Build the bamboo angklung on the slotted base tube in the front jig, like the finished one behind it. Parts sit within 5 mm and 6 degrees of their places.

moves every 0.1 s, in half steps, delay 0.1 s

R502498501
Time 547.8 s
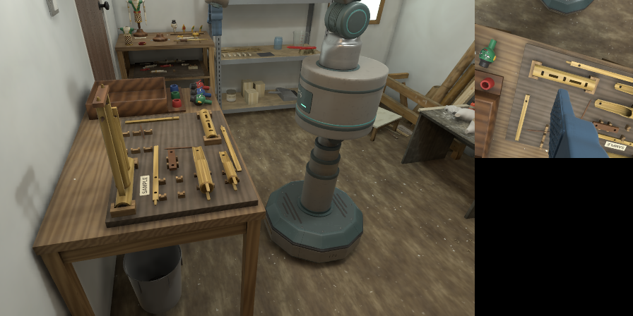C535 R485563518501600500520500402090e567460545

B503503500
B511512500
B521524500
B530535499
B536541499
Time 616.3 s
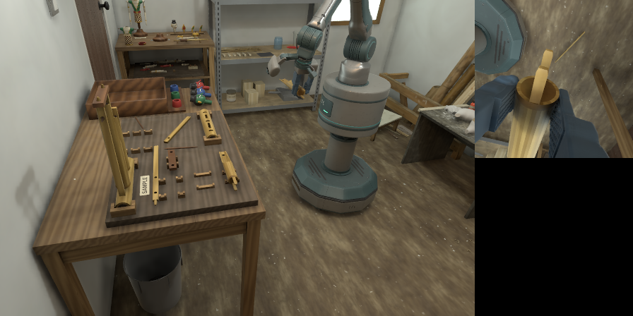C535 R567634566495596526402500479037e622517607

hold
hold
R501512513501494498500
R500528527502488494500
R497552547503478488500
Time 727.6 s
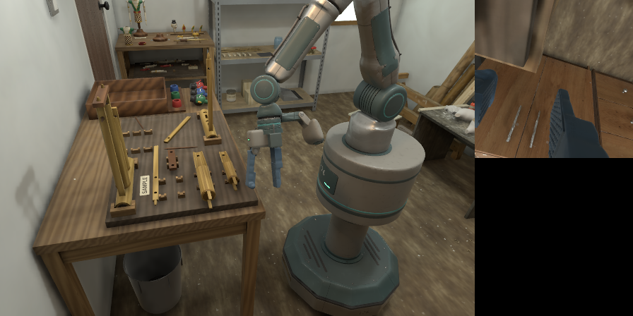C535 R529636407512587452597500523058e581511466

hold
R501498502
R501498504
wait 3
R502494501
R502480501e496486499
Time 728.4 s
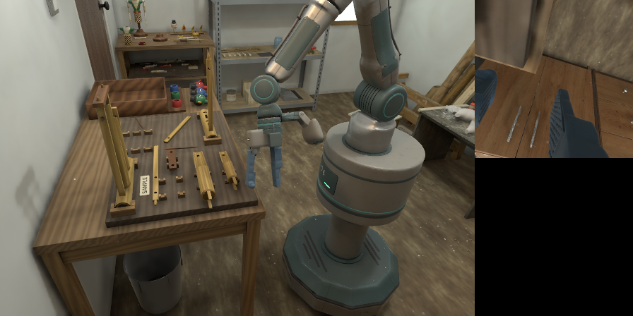C535 R529636407512587452597500523058e581511466

R501464502e496468499
R499448502e498456499
R501442502e502454501
R502446501e500454500
R502450501e498456499
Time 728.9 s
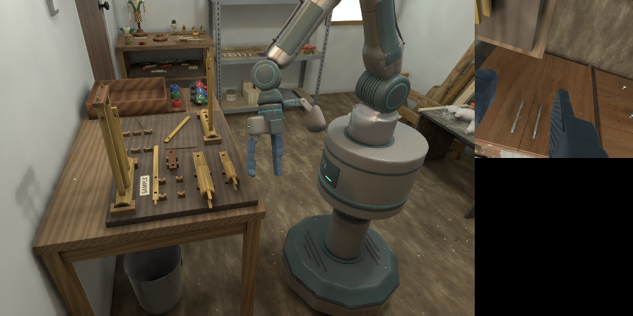C535 R529624407511587451597500523058e582500467

R502456501e496458499
R501460502e492460498
R503474503e487468494
hold
R502498501
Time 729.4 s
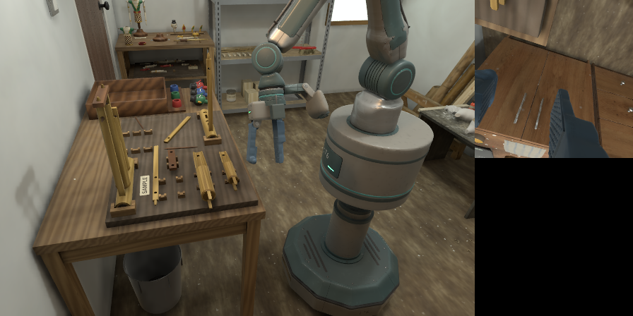C535 R529616407512587452597500523058e581492466

hold
hold
hold
B502498500
B510493500
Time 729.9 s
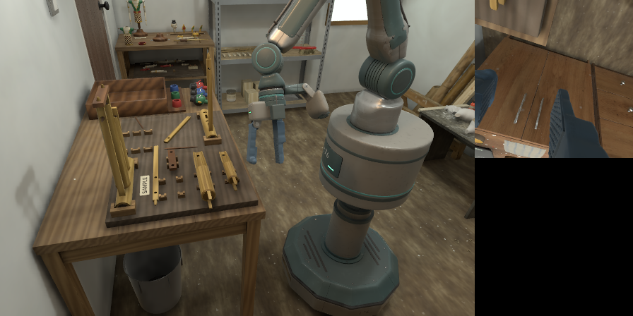C535 R529616407512587452597500523058e580492466

B522485501
B534478501
B544471501
B549467501
B551465501
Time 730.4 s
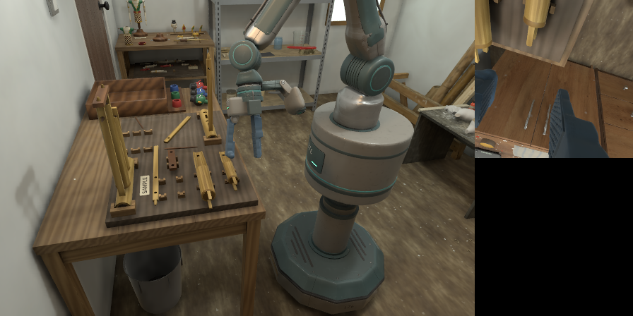C535 R512617414512587452597500523058e566492472

B550467501
B545470501
B536476501
B525483501
B513491500
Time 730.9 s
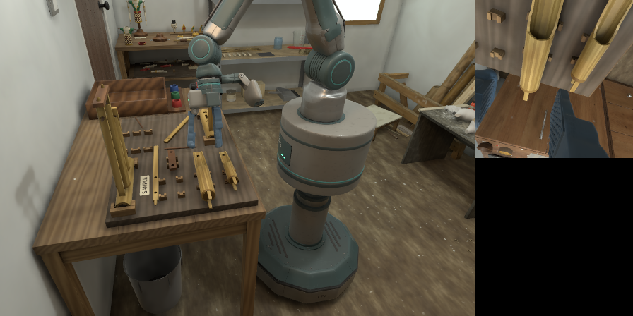C535 R487617425512587451597500524058e541492484

hold
hold
hold
hold
hold
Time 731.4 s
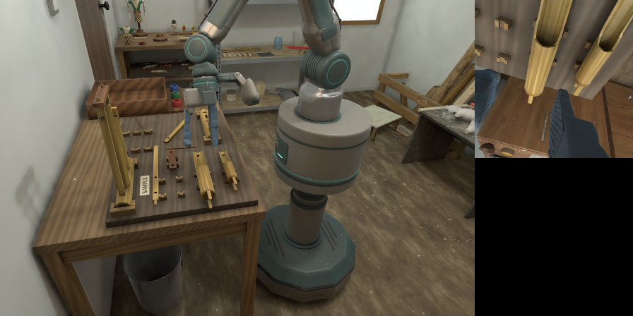C535 R485616426512587452597500524058e537491486

hold
R499514504
R496532507
R493552508500502500500
R494558507
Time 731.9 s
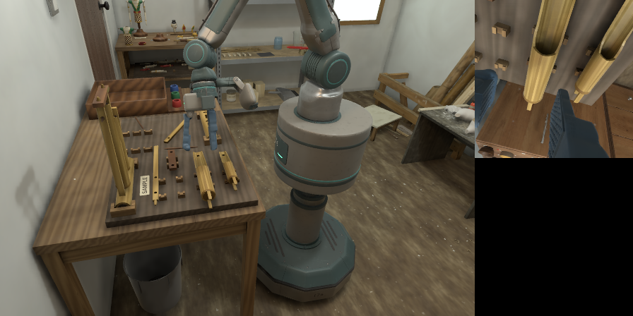C535 R484621427512587452597500524058e534493485

R497550503
R500530500
R502512501
hold
hold
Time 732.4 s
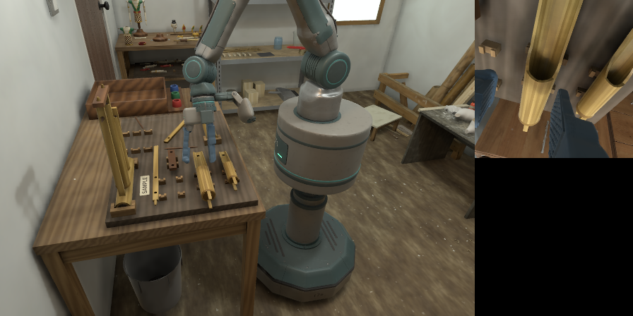C535 R484631427512587452597500523058e527498482

hold
R504506493
R506516485
R509530476
R508536471498502499500
R506536473
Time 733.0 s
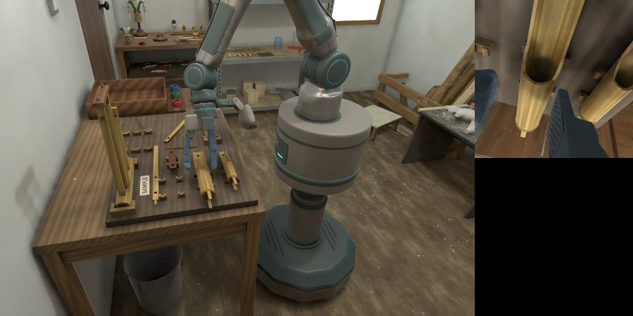C535 R485635423512587452597500523058e525499479

R504530480
R501520488
R502510494499500502500
R501502498
hold
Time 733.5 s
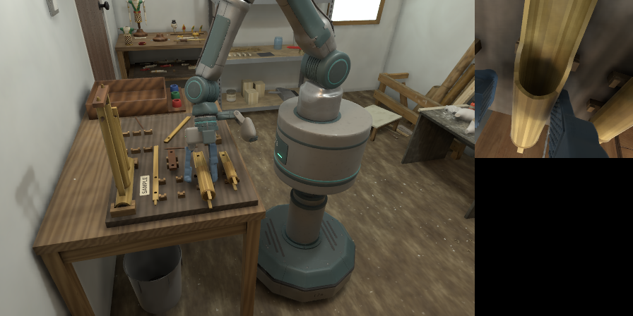C535 R485642419511587451598500522058e521504474

hold
R501498502500500500471
hold
hold
hold
hold
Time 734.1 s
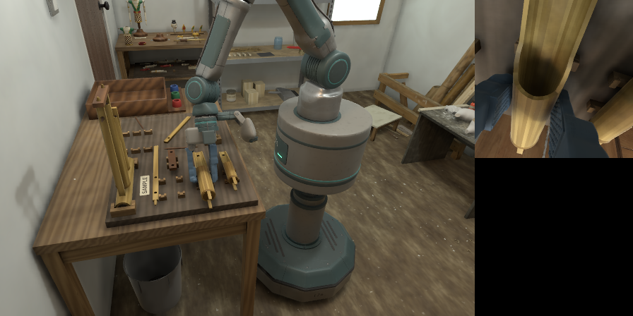C535 R485642419511587451598500522036e521504474

hold
hold
R502496501500500500492
hold
hold
R501498502
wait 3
R501490502
R501482502
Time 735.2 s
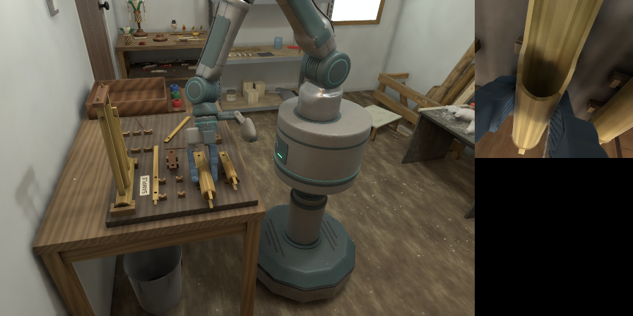C535 R485642419511587451598500522036e521504474

R501466502501500498500
R498452506502502494500
R494444515504508485500
R488446526508512473500
R477454543516518461500
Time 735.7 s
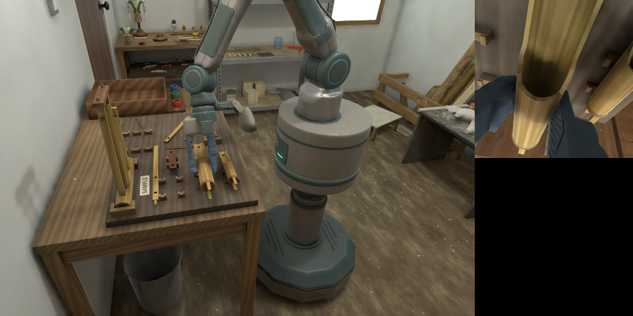C535 R484633420514587452598495519036e525500477

R468464561520522452500
R459468576524526447500
R456468581526528447500
R457466585527528450500
R458468586527530451500
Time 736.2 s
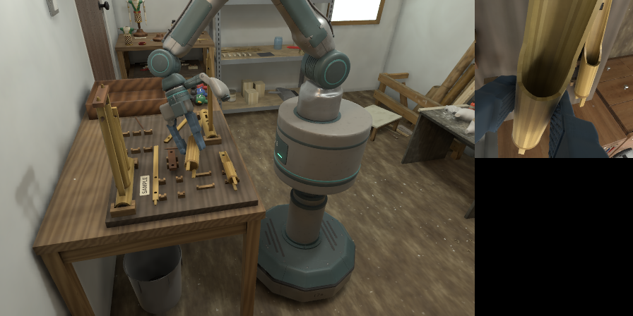C535 R475623436541583462588453495036e515505483

R463468585526534453500
R468470582526536453500
R478470577525538455500
R483472574522542459500
R488474569521546462500
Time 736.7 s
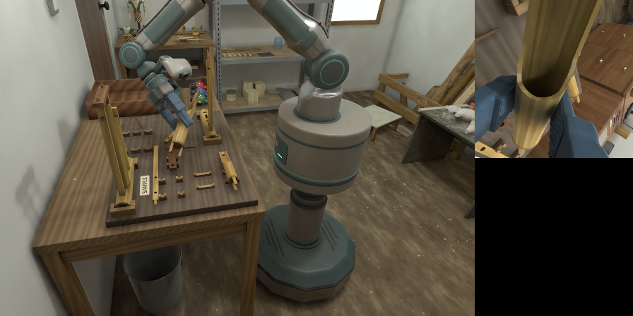C535 R465615459564567463550427454036e500517495

R491474566523546465500
R497476562523546465500
R500478556523548465500
R503480553522550467500
R506480552522550469500
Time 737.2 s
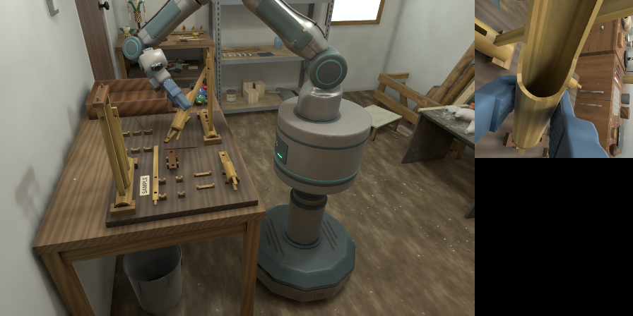C535 R463609474565556449505429429036e499518506

R511482547523550469500
R515484542523550469500
R519486537522550469500
R520488533519550470500
R523490528520550468500
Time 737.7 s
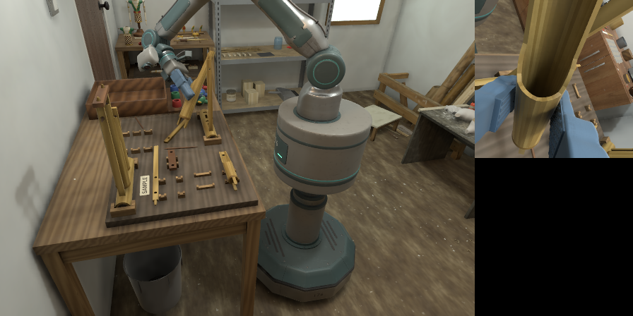C535 R466605486552551432453451427036e505513517

R525492522520550468500
R527494514518550468500
R524496509516550467500
R522498504511550468500
R516502501510546472500
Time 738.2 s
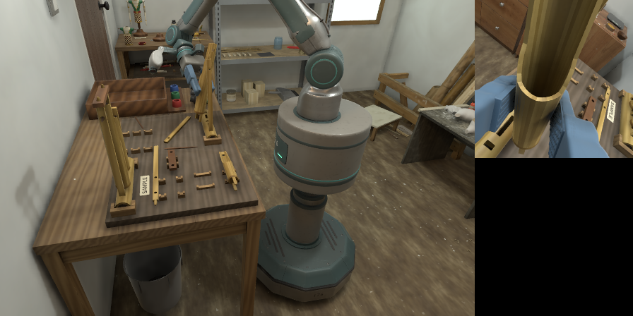C535 R472604491531550419411485457036e517504524

R513502498506534479500
R507500496504520487500
R505500497502510492500
hold
hold
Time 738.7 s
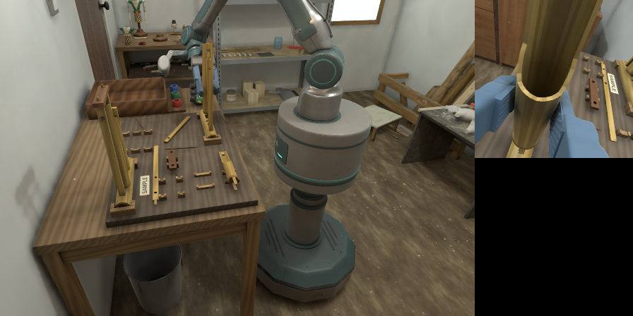C535 R474605491519550415402500478036e520501525

hold
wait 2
R503498497
hold
R503498497
hold
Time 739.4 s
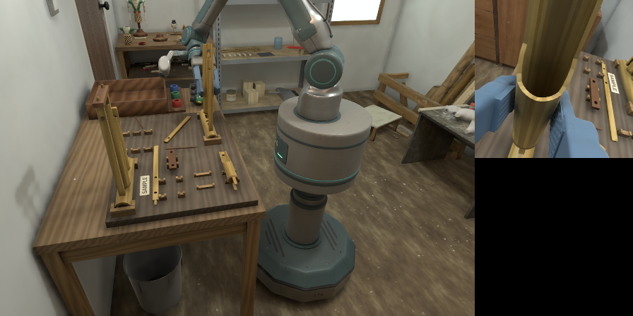C535 R474605491519550415402500478036e520501525

hold
R501498496
R501500496500502500500
R502502494
R504504493
R503506490502500501500
R503506490
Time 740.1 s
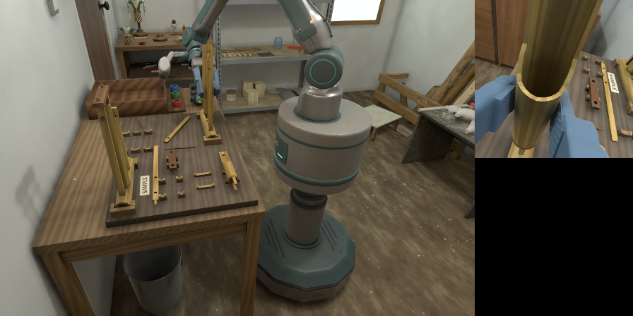C535 R474606490518550415402500479036e520501525

R502508492
R504508495
R503510497
R503510497
R501510498
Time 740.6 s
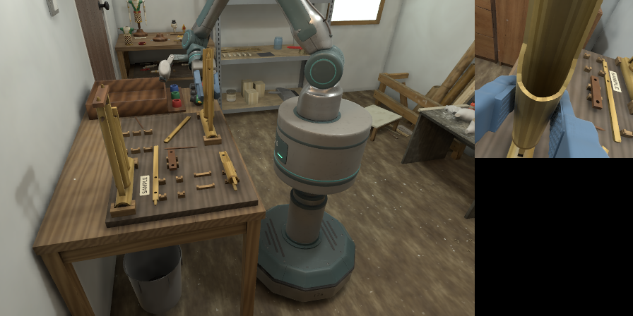C535 R474609489518550416402500479036e519502524

R502510499
R502508499
R502508499
R502510499
R502510499
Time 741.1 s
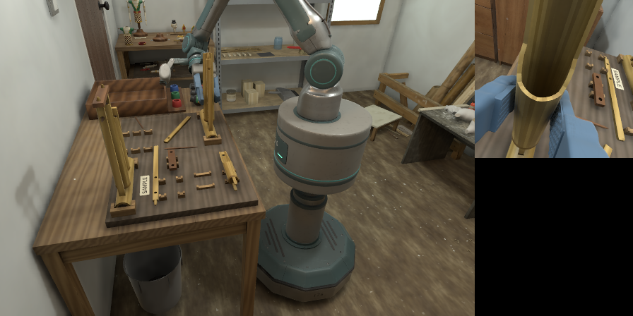C535 R474612489518550416402500479036e517503525

R502510499
R502510499
R501510498
R501510498
R502510499
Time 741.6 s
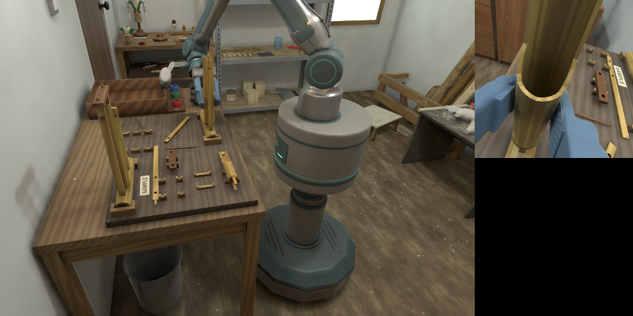C535 R474615489518550416402500479036e515505526

R502510499500502500500
R502508499
R502498499
hold
hold
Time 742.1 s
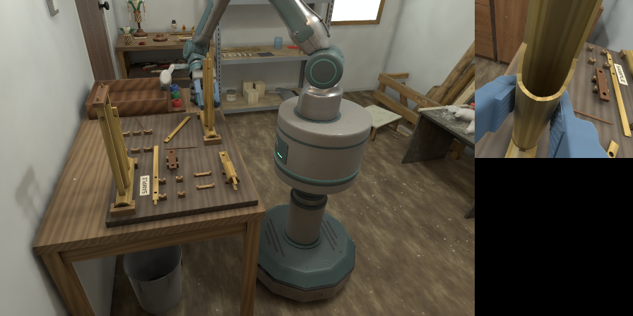C535 R474616489518550415402500480036e514506526

hold
hold
hold
R502498499500500500511
hold
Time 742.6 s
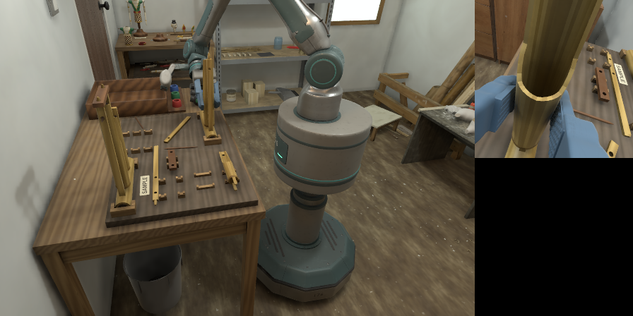C535 R474616489518550415402500480036e514506526

hold
hold
hold
hold
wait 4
R499496502
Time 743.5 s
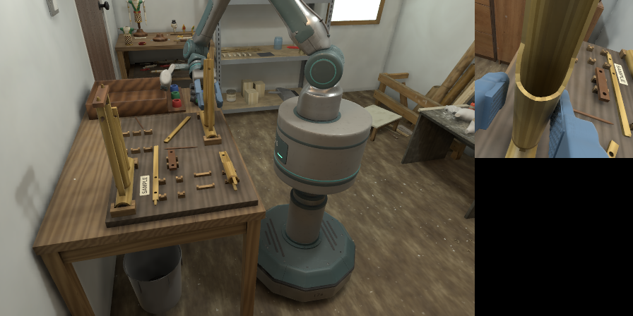C535 R474616489518550415402500480047e514506526

R498494508
R493492523
R491488539501498502500
R487486546500492508500
R486486542497484516500
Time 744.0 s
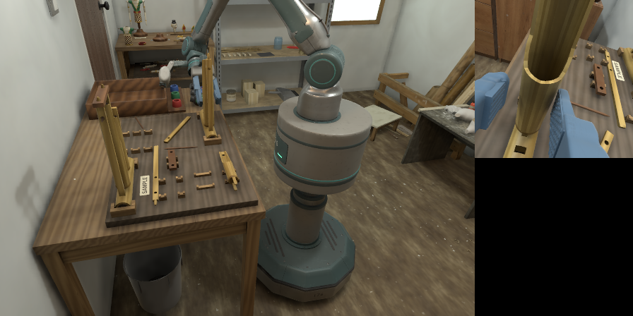C535 R472614496519551416403498477047e514507529

R480492527496474528500
R476496512493466538500
R473500494491460545500
R469504485490458547500
R469506477490458549500
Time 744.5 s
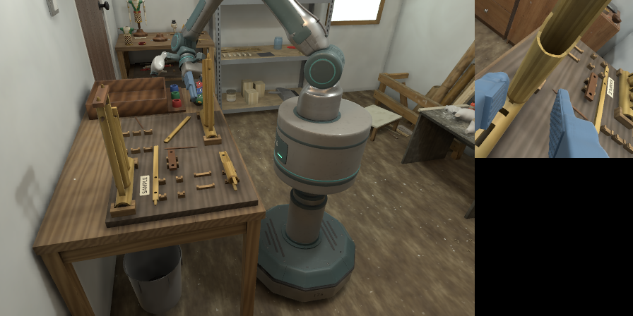C535 R466614499526553419417469454047e511510530

R470508468490458549472
R470508458488460549500
R471510450486460548500
R475510443486460548500
R479510438486462548500
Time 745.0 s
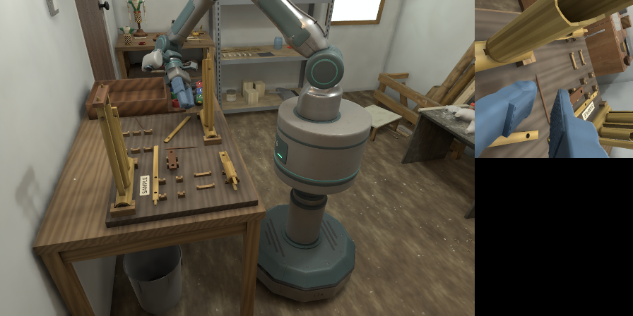C535 R457617488532557424466432435019e503515521

R480512434484462549500
R480514434482462549500
R480514432484462549500
R483512430484460547500
R483512429484460547500
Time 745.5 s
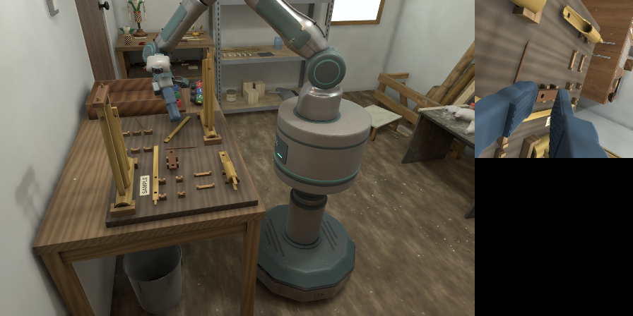C535 R451621470533560427522420444019e500517511

R483514429482462549500
R483514429482462549500
R483514430484462549500
R482518432484462549500
R485520435482460549500
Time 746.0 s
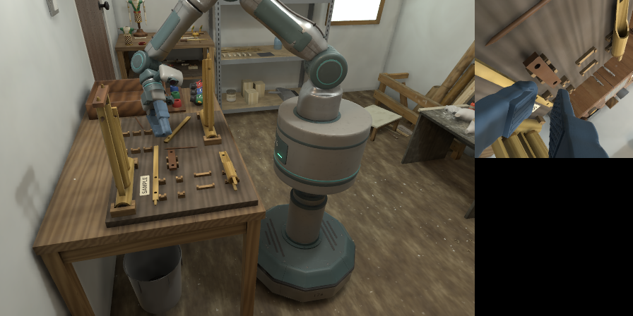C535 R447625454532563429566432469019e497520503

R485522437482460547500
R486524442482462547500
R489528451483462545500
R492528462484466541500
R495522476489474532500
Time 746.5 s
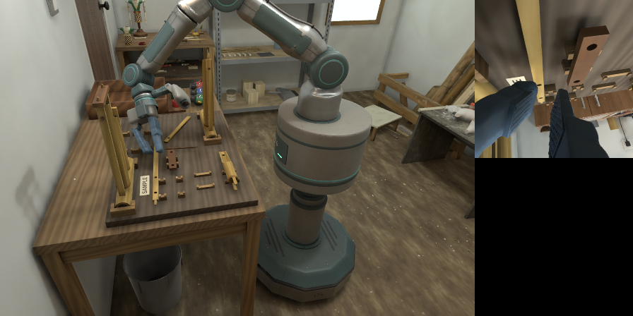C535 R443633438530565430594467510019e493527493

R498512487494484521500
R502506494497492512500
hold
hold
hold
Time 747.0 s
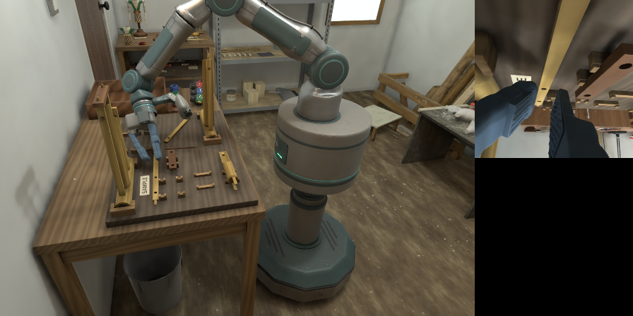C535 R442636436529565430596478519019e492528492

hold
hold
R501496502
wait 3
R502502499
R504510499
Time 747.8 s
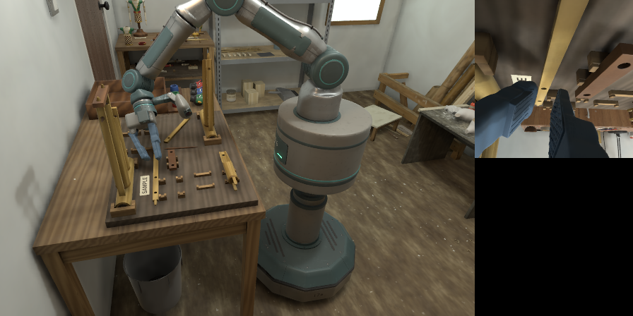C535 R442635437529565430596478519019e492528492

R507518498
R507520498500498500500
R502522499
R500522500
R502516501
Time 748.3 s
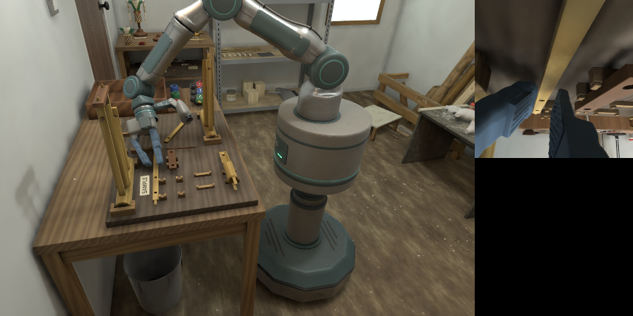C535 R443641436530565430595477520019e490532491

R502508501
R502506501
hold
hold
R504504501501500498492
hold
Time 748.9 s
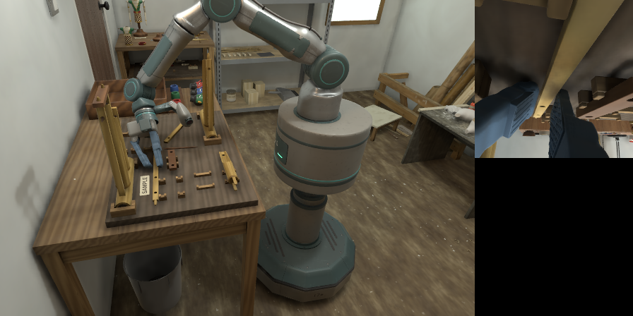C535 R442642436529565430596479520018e490532491

hold
hold
hold
hold
R504496501
R504486501
